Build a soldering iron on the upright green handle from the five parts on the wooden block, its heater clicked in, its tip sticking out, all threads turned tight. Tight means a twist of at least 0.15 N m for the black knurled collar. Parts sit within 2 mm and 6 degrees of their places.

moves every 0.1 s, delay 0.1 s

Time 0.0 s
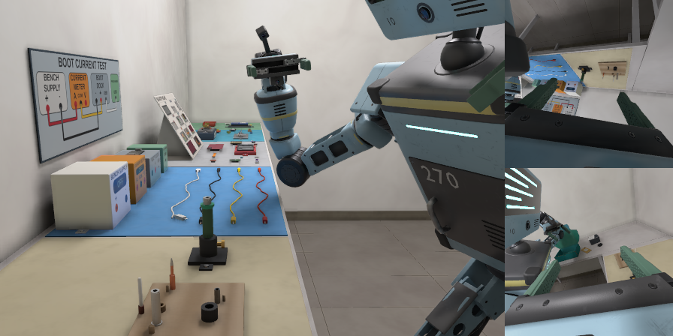C512 R516495492507508401401511494110e534564558 L571507387441573535454505411110e618516310

hold
B500500495
B500500482
B500500465
B500500450
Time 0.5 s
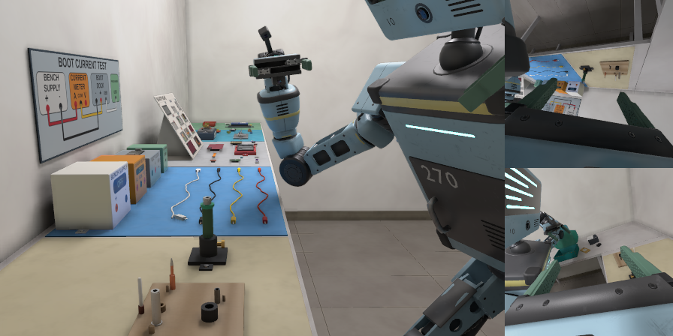C512 R517495495503508400401511498110e536564560 L568507389443573537451505413110e615516310

B500500439
B500500435
B500500437
B500500444
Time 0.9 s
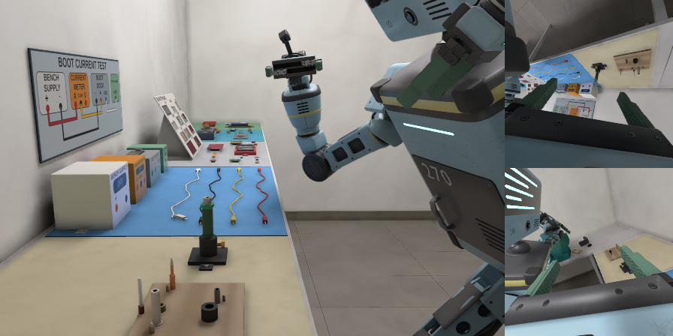C512 R526495515485508401402511516110e555564574 L556507401450573547436505424110e589516315

B500500456
B500500471
B500500488
hold
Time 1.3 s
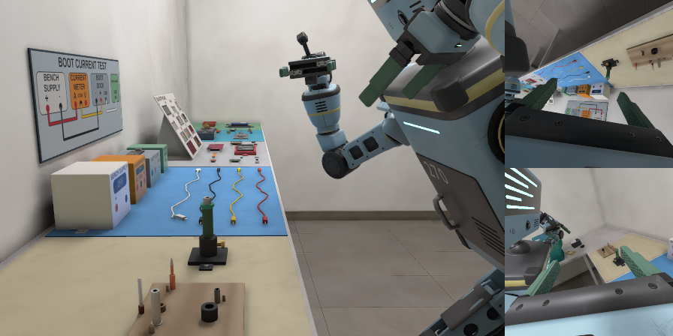C512 R534495527473508404405511528110e572564583 L550507410456573552427505432110e570516321

hold
L494500498500500500460 B500500499
L485501496500499499460
L472503493502495497460
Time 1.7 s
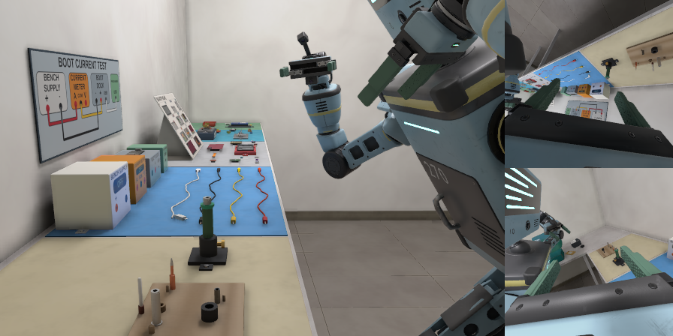C512 R534495527473508404405511528110e572564584 L548507409456573552427505432092e569516321

L461505490505490494460
L455509487510480488461
L451513486514470482500
L452517486518463478500
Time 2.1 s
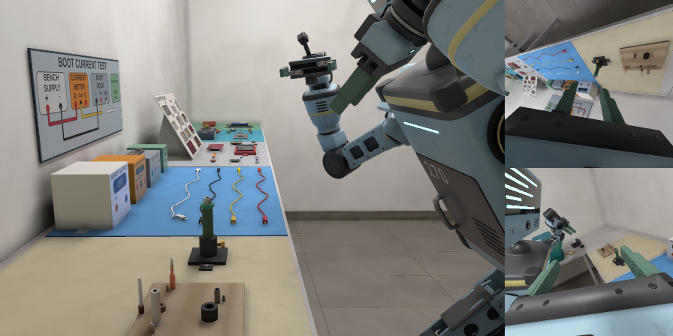C512 R534495527473508404405511528110e573564584 L530510405456574550446523419035e569521322

L453520486520459477500e500508500
L457521487521458477500e499506501
L460522488521457477500e496507502
L463523489521457478500
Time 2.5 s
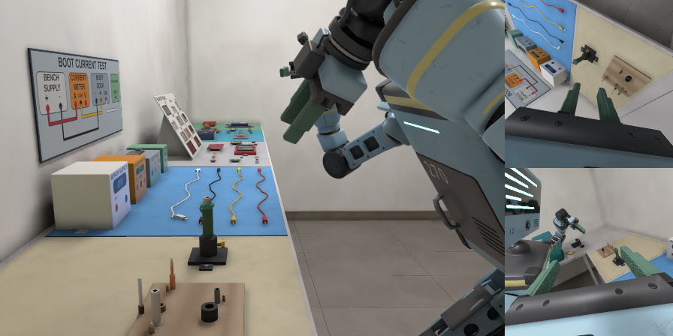C512 R534495527473508404405511528110e573564584 L511519399453576545513556418032e568524322

L465524489522457479500
L467526490522457480500
L468527490522457480500
L468528490523456481500
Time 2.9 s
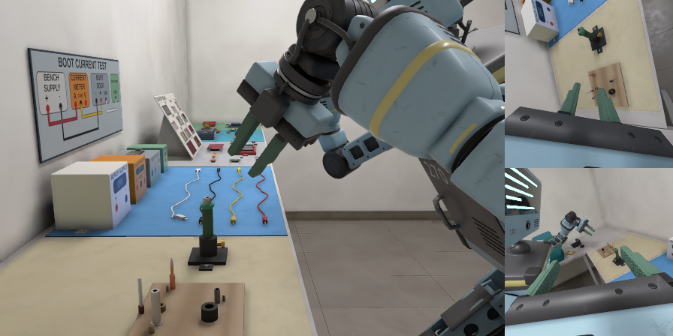C512 R534495527473508404405511528110e573564584 L495530394451578539572561468032e565529324

L469530491523456482500
L469533491523456483500e494512506
L469535491523457484500
L468538490523458485500
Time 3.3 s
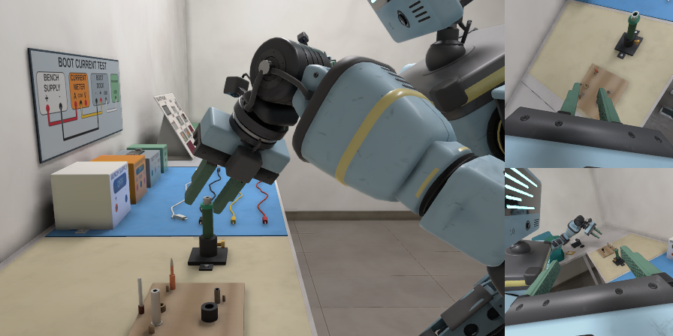C512 R534495527473508404405511528110e573564584 L481544390449579533583537541032e562534327

L468540491521461487500
L471540492517467490500
L476536494513476493500
L483526496507487496500
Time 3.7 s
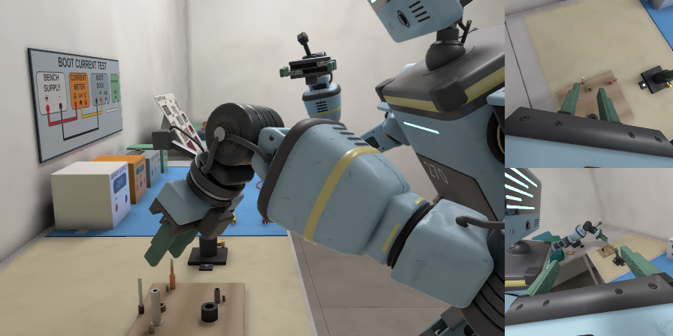C512 R533495527473508404405511528110e573564584 L468562386447580528552505585032e558543332

L490515498502495499500
L496507500
hold
hold
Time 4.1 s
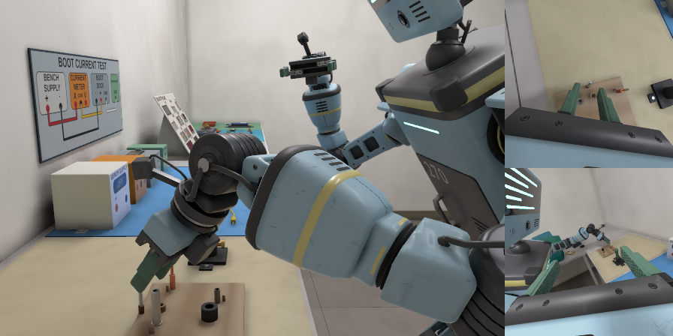C512 R534495527473508404405511528110e573564584 L464568386447580526545500590032e557546335

hold
Le501492496
Le501485493
Le501481492
L500500500e501480493
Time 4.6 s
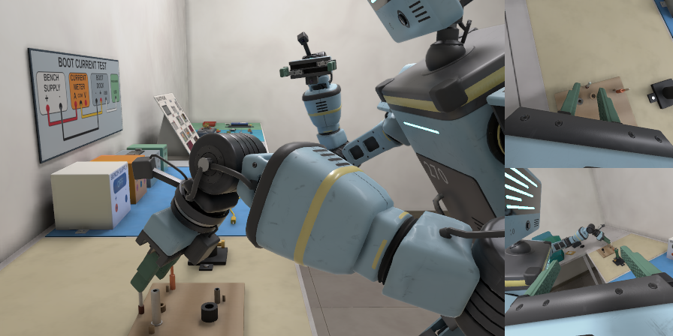C512 R534495527473508404405511528110e573564584 L464568386446580526545500589032e557543333

Le501480494
Le502481494
Le501481495
Le501482496
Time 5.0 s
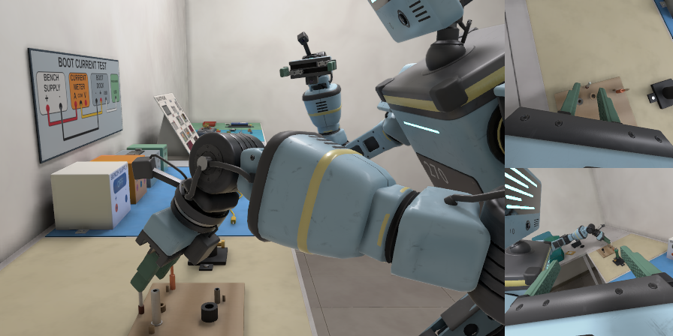C512 R534495527473508404405511528110e573564584 L464568386446580526544500590032e557535330

L500500500500501500500e500481497
Le501481497
Le499481499
Le500482499
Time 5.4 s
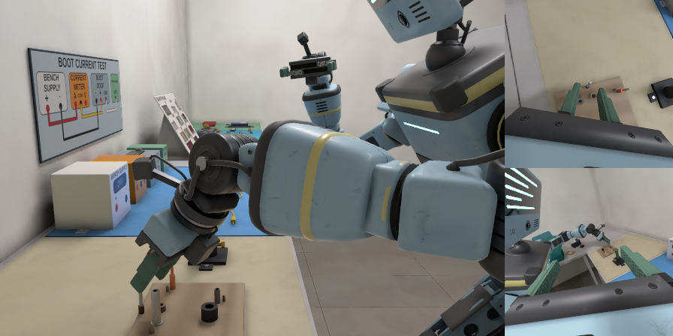C512 R534495527473508404405511528110e573564584 L464568386446580527545500589032e557526329

Le498482501
Le499481501
Le498482502
Le498483502
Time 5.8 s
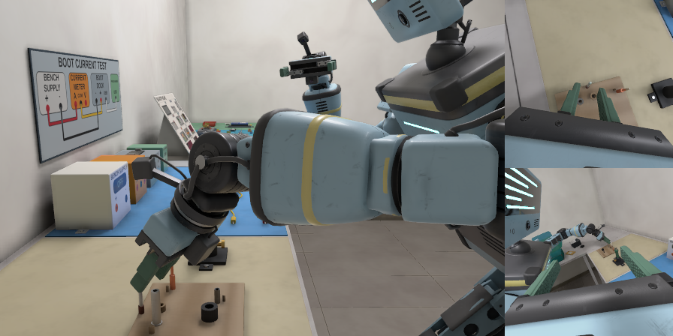C512 R534495527473508404405511528110e573564584 L464568386446580527545500589032e557518329

Le498483502
Re501499500 L501500499e499485502
hold
hold
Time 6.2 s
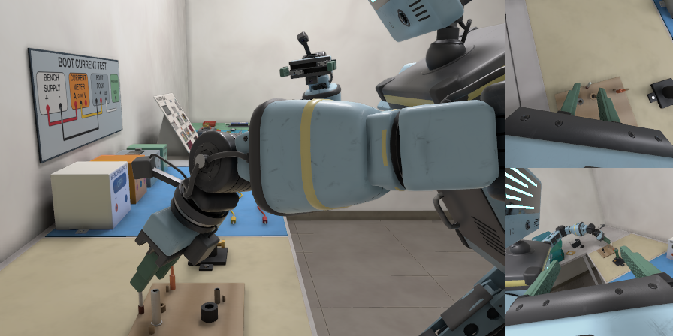C512 R534495527473508404405511528110e573564584 L464567386446580527545500589032e557511330

hold
L498503502
L495506503
L492510504
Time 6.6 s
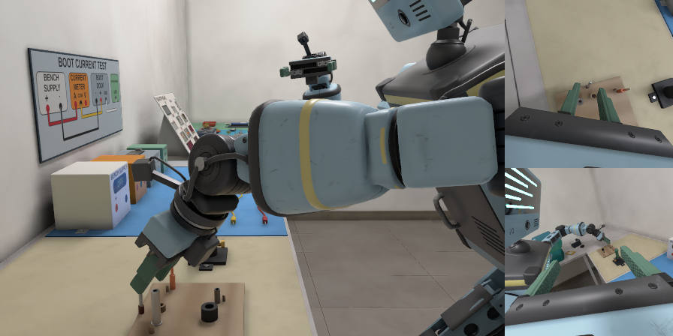C512 R534495527473508404405511528110e573564584 L463568386446580527545500589032e556511330

L490513505
L492512505
L494508503
L497503501
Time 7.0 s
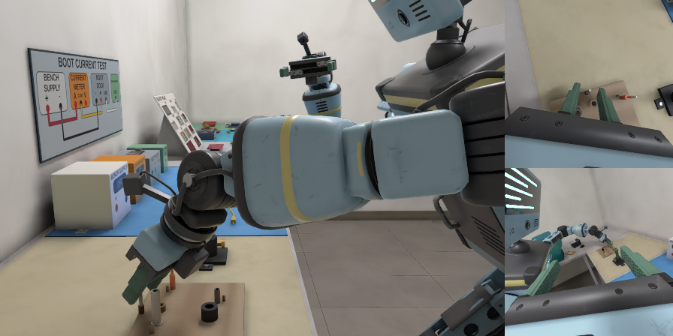C512 R533495527473508404405511528110e573564584 L460573388446580527545500589032e553513333

hold
hold
L500500500500500500468
hold
hold
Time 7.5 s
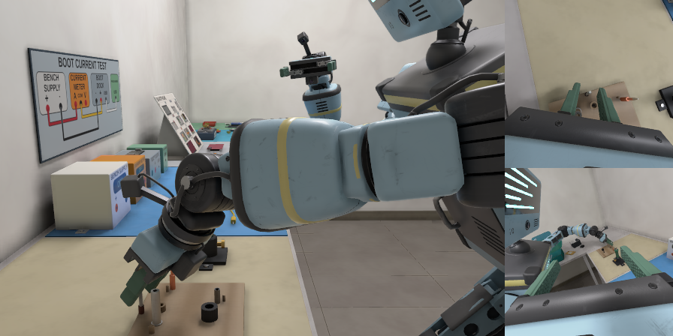C512 R534495527473508404405511528110e573564584 L459574388446580527545500589027e552513334

hold
hold
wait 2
L500495500
L501488501
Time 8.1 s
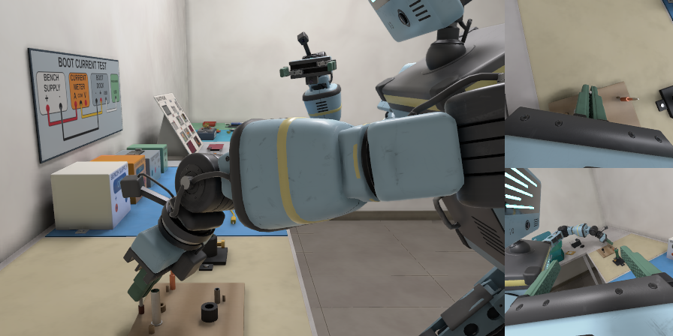C512 R534495527473508404405511528110e573564584 L459574388446580527545500589003e552513334

L502480505
L503475511e500485503
L507472523500499499500
L512471534500497499500
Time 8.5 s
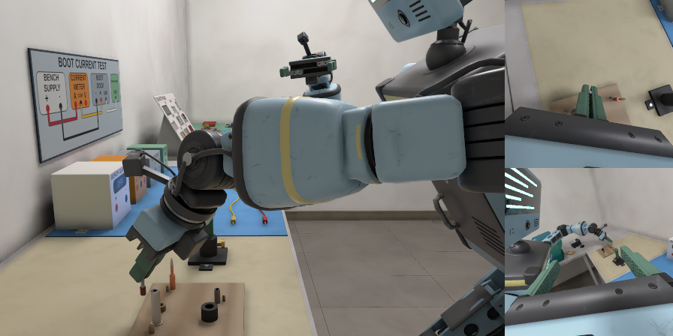C512 R534495527473508404405511528110e573564584 L460566390446580527545500589003e552509334

L514473541500496500500
L515477544500496500500
L515479545500496500500e487480520
L515480545500496500500
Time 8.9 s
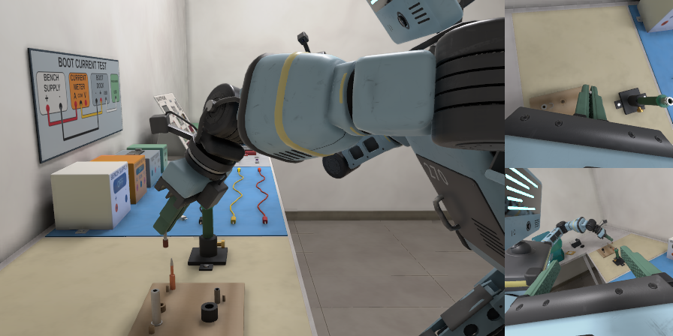C512 R534495527473508404405511528110e572564584 L466555407445580524540500592003e549502339

L516483546500496500500
L516486546500497499500
L514487544500497500500e486484529
L513491539e488485529
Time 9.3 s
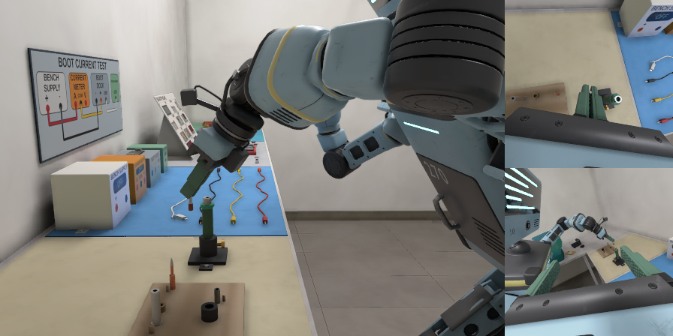C512 R534495527473508404405511528110e573564584 L473547428444580521535500594003e542495351

L510496529500499500500
L506499517
L502500507501500500500
hold
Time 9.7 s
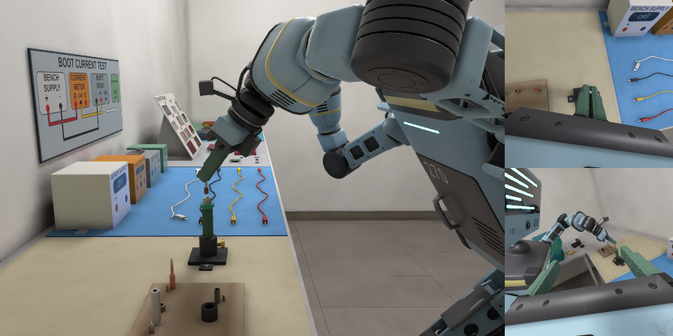C512 R534495527473508404405511528110e573564584 L477544441444580519533500595003e538490360

L500500500
hold
hold
L500503500
L500506501
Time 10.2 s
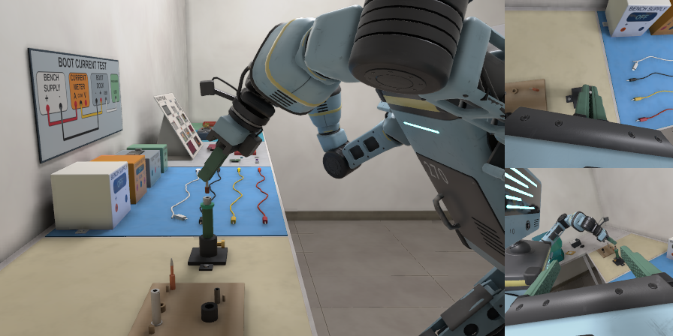C512 R534495527473508404405511528110e573564584 L477544441444580520533500594003e538490360

L500506501
L500506500
L500508500
L500510500
